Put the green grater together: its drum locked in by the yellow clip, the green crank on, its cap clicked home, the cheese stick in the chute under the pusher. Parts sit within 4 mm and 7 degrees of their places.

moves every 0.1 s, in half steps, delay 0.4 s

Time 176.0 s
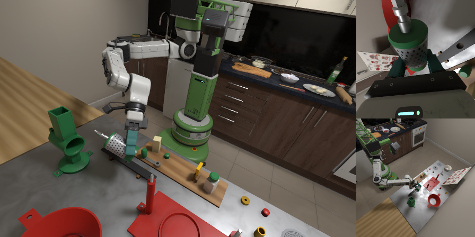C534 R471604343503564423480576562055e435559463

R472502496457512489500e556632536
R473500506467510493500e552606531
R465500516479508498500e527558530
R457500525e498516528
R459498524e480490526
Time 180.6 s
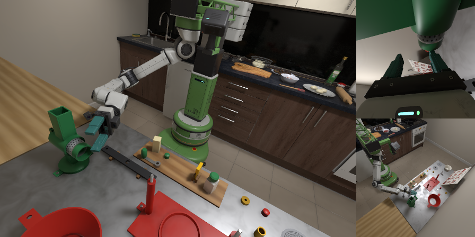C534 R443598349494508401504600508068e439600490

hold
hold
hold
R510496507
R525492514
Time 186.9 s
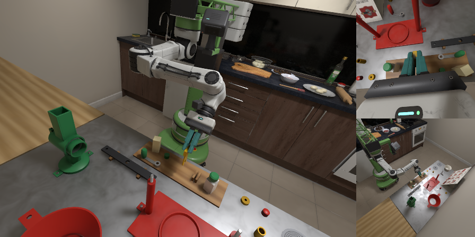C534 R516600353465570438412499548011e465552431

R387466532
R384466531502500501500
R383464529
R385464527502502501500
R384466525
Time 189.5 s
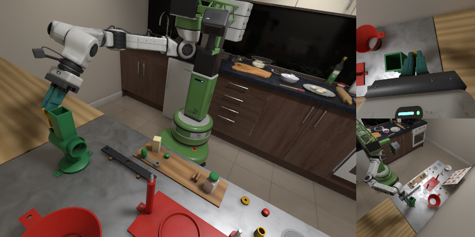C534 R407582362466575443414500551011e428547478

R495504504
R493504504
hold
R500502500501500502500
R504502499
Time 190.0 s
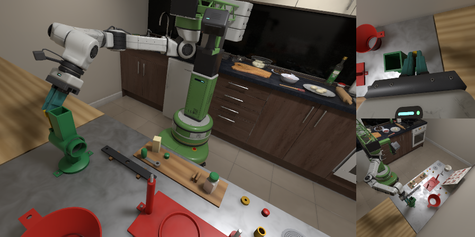C534 R407583362467576444414501551011e428548478

hold
hold
hold
R500510500
R500524500
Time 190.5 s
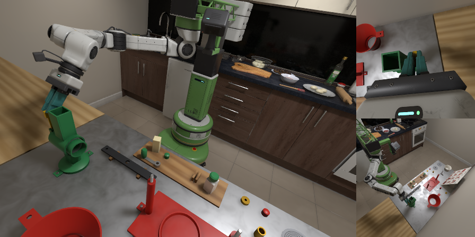C534 R407584363467576444414500551011e428549478

R500538500
R502542501
R502538501
R500528500
R500516500
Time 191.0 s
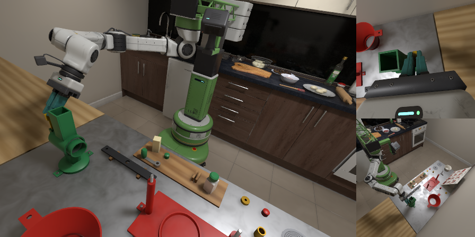C534 R407588363467576444414500551011e427550478

hold
hold
hold
R500498500500500500511
hold
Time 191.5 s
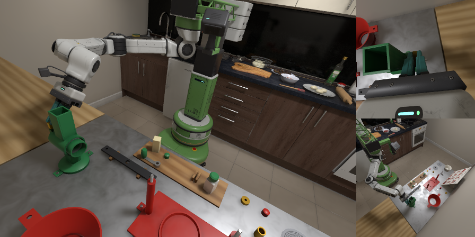C534 R407595363467576444414500551011e427554478

hold
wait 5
R502486508
R504470513500500500516
R506456521500502500500
R507456525502504499500
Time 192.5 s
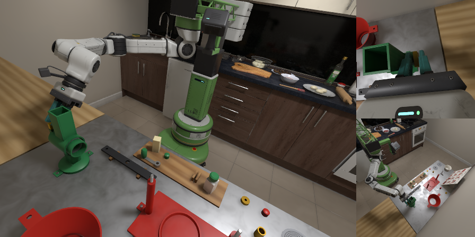C534 R407595363467576444414500551022e427554478

R511464532504508499500
R519476538506512498500
R546492543508518498500
R577506543508524498500
R603518525506524498500
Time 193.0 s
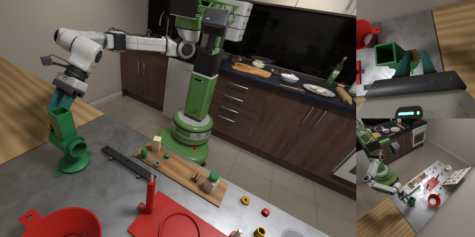C534 R409587367466576445415500553036e426550482

R614526507506520498500
R618530491504518501500
R618532483502516501500
R616532477502516501500
R616532475502514501500
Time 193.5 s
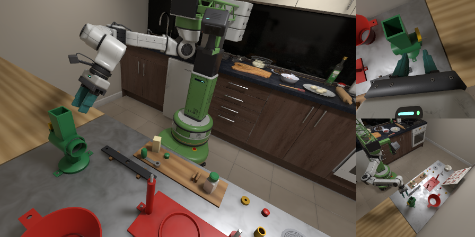C534 R426587376458579456426498567038e426544482

R616534475501512502500
R613538474499512502500
R611542475497514503500
R611544475495514505500
R606550478493512506500
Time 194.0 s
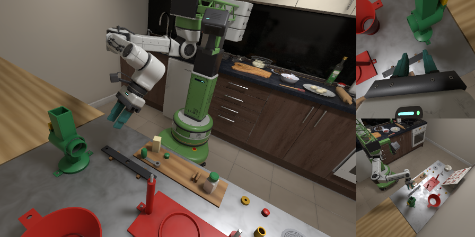C534 R457596370452580464436496577038e436544461

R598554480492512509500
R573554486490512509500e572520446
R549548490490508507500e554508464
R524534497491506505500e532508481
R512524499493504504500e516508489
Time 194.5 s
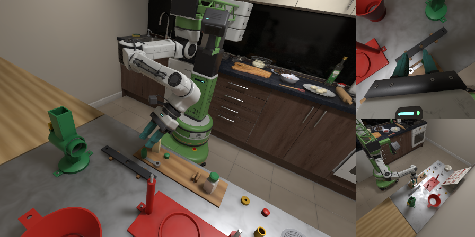C534 R485608363444576467446497584038e454550439

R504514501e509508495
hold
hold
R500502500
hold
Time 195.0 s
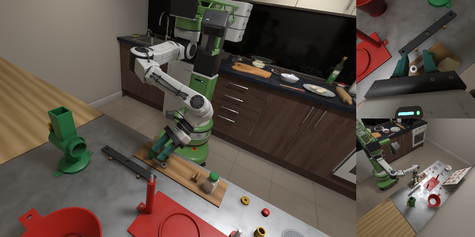C534 R494618361437570465451500587038e467554430

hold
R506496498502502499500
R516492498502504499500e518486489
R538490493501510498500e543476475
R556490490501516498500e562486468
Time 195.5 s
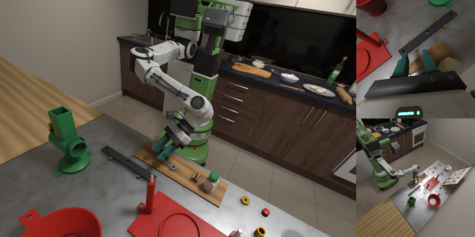C534 R494618361437570465451500587038e467555429

R564496492502518499500
R557504496499518502500e577490470
R537510498497512503500
R518506499497506503500
hold
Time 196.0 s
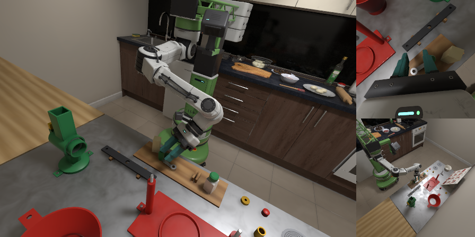C534 R503616359436571471459500591038e475552425

hold
hold
hold
R500510500
R500524500
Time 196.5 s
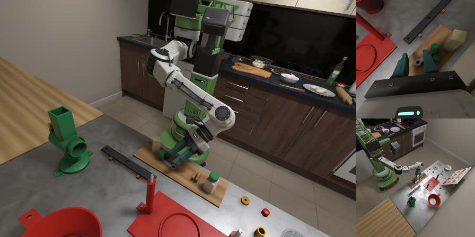C534 R510618359432569475466500594038e486551420

R498540501
R498546501
R500544500
R501532502
R500516500
hold
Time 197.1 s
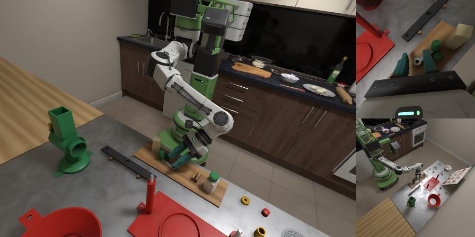C534 R510624359432569475466500594038e487554420

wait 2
R501498502502500499462
hold
R500498500500500500500
hold
R500500500
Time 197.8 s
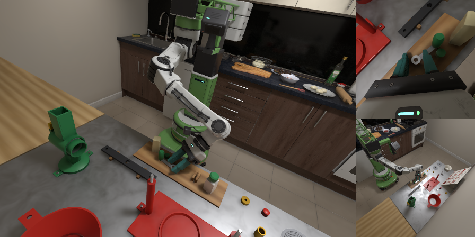C534 R510630359432569475466500594038e488558420

hold
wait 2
R500486500
R500470500
R496462501497500497500
R488466501495498491500
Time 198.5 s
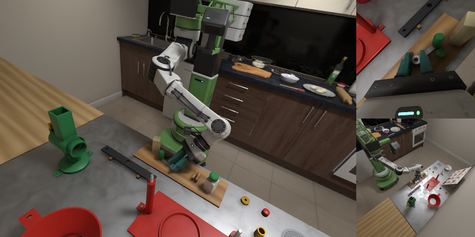C534 R510630359432570476466500594025e488558420

R462462505491498482500
R436458510486498473500
R411458515482498468500
R397464519482498468500
R390470523482498468500
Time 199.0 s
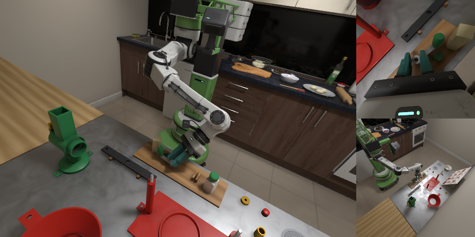C534 R508623359436572473465504594025e484554421

R389474525482498468500
R389478525484498467500
R389480525484500467500
R389482525482500468500
R389484525482500466500
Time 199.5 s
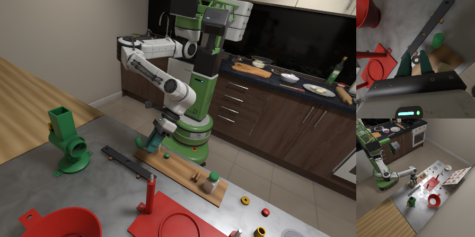C534 R483613364458582460468529590025e452549441

R388486523482498466500
R386488522482500468500
R386490522482500468500
R385492520480500466500
R384496516480500466500
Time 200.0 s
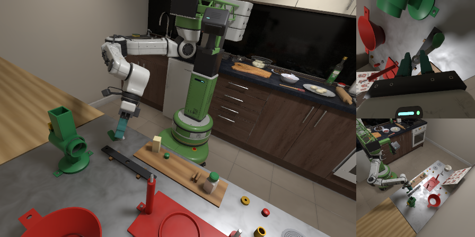C534 R454608371484583446480550584025e429555474

R385498512480500466500
R385502506480502466500
R386506501480502466500
R395508495479502469500
R406510489479502471500
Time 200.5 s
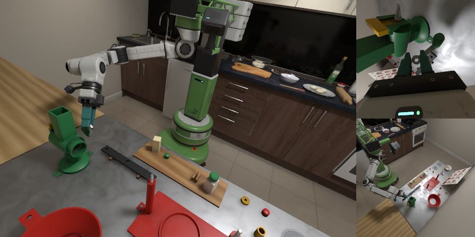C534 R424607377508574433498567574025e425571497

R426510480482502472500
R449510473483502476500
R478508475485502484500
R502504479491502490500
R519498478495502495500
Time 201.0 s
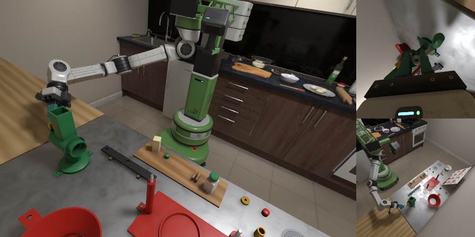C534 R396608377526554420520578560025e430583491

R526498480
R520498490
hold
hold
hold
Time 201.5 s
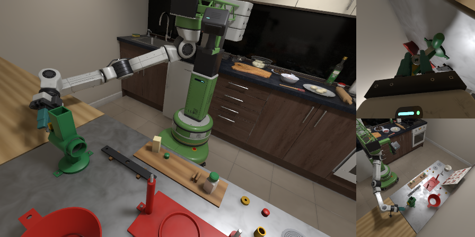C534 R394610371530543415531580551025e434584479

R507498496
R513498494
R519500493
R518498491500502500500
R518498491
R514498492
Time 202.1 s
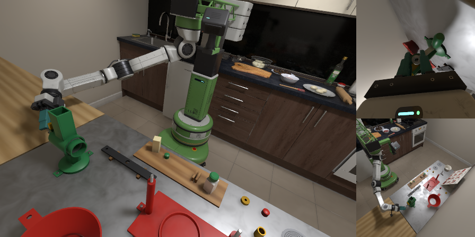C534 R396610370530543415530580551025e434586480

hold
R504500499
hold
hold
R502500499498498501500
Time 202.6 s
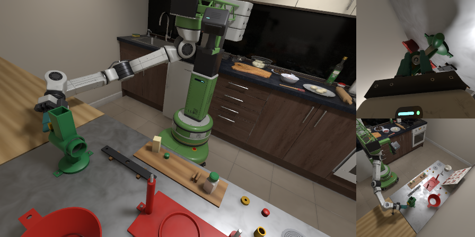C534 R400610367530543415531580551025e435588482

R504498499495498504500
R505498496490500507500
R507498496488500508500
R505498496489500505500
R505498496493500504500
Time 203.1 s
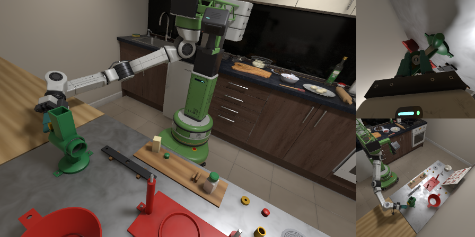C534 R401610367530542414530581550025e435588482

hold
R504498499498500501500
hold
hold
R504500499500498500510
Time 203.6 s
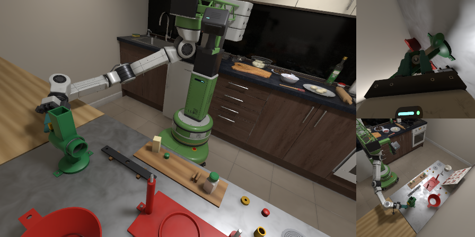C534 R401610366527537411526586543025e436592484

hold
hold
hold
hold
hold
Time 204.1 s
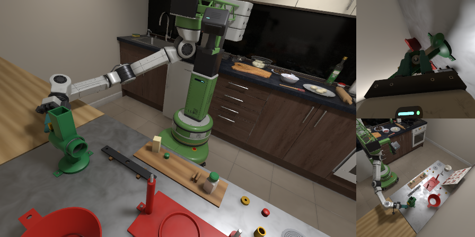C534 R402610366528536411526587543025e437592484

hold
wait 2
R487496512
R476494524
R468492532501500502500
R472494533504500505500
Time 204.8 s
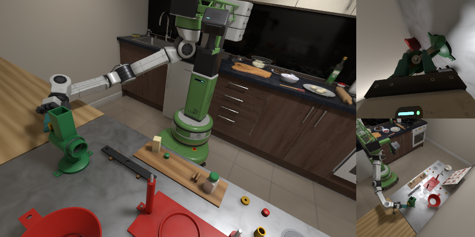C534 R402610366528536411526586543035e437592484

R483492530505500511500
R507494525509498516500
R544494523513498523500
R577490522515496531500
R604486514516494535500
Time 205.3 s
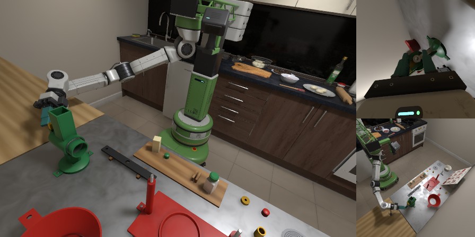C534 R396608373527538411523586544035e435591486

R618486504519494536500e479468541
R624488498518494534500e476454519
R623490494516494533500
R622490490515494531500
R623492488515492531500
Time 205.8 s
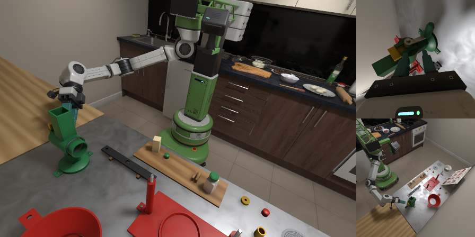C534 R413606377517555418500583556035e431589501

R623492488515492531500
R621494486515494531500
R621496486516496533500
R621498486516494535500
R621502486517494537500
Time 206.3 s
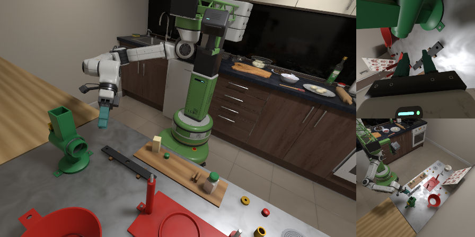C534 R445604374503569428474570566035e426574499

R620508489517494539500
R619516493518494543500
R612524499519494545500
R597536506519496546500
R576546512519496546500
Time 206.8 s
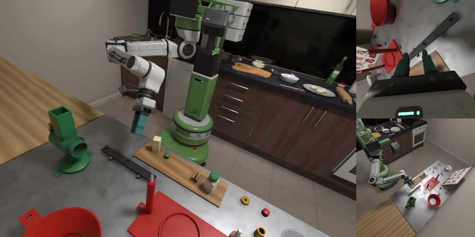C534 R477604370483577438452548573035e430558472

R549548513517498539500
R525544514512500528500
R507536510507502519500
R502526506505500511500
R501514502504500505500
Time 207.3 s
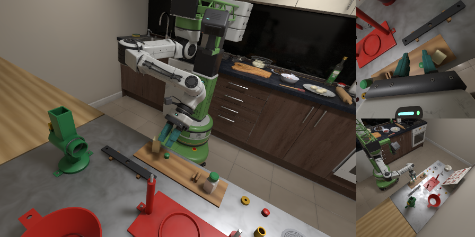C534 R501613370455574450436512576035e454550439

hold
hold
hold
hold
R498508501
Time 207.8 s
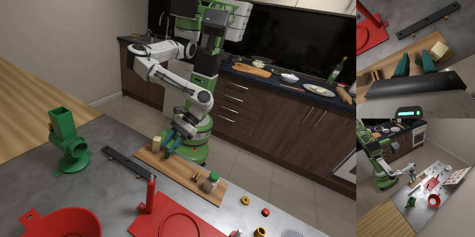C534 R503620372446571455435500576035e463553432

R499520502
R497536503
R499544502
R499540502499500498500
R500528500
R498514501
hold
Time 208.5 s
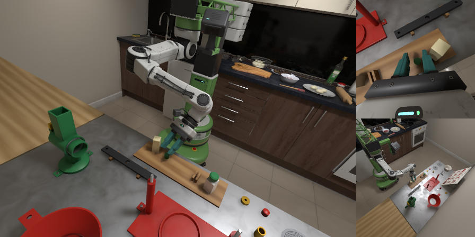C534 R503624372446571455435500576035e463555432

hold
R502500501500500500465
hold
hold
hold
hold
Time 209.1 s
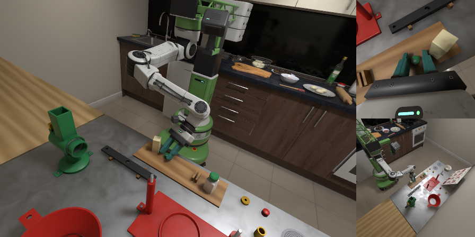C534 R503630373446571455436500576035e463559432

hold
hold
hold
R500484500
R498468499
